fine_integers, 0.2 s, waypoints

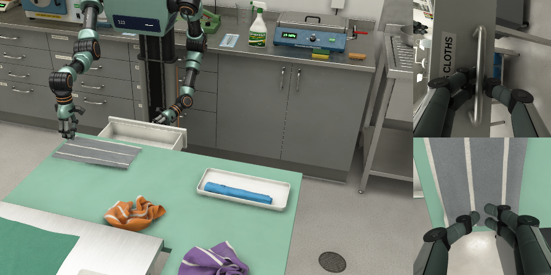R 648 -85 916, 5 4 -100, 100 1 5, 6, tips 0 -12 145, 12 11 147, -12 11 147. L 296 116 752, 85 -42 -31, -35 0 -94, 0, tips 0 1 143, 12 -7 146, -12 -2 144. Base. Camera 1935 838 1884, -81 -22 -55, -27 96 1
64765,-8530,91615,22030,22222,951,593,0,-1190,14550,1151,1110,14667,-1152,1114,14684,29645,11613,75188,-12959,17557,-14004,0,0,139,14311,1152,-734,14592,-1151,-210,14401,0,0,0

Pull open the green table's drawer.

64709,-8638,91666,22014,22127,1116,621,0,-1185,14554,1152,1101,14684,-1151,1150,14659,29330,11481,75413,-12794,17657,-14163,32,0,-512,13961,1152,-178,14341,-1151,240,14201,-4,-2,-4
